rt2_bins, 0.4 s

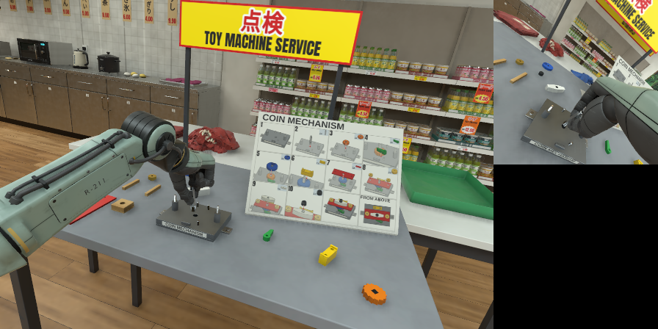R 569 -35 82, 24 0 -97, 97 -1 24, 0, tips 19 45 148, 22 69 150, 8 54 76, -13 51 68. Base. Camera 13 -368 419, 88 32 -35, 38 -92 10

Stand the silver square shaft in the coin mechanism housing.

0 132 125 124 129 125 127 255 128 128 128 128 128 128 128 128 128 128 128 128 128 128 128
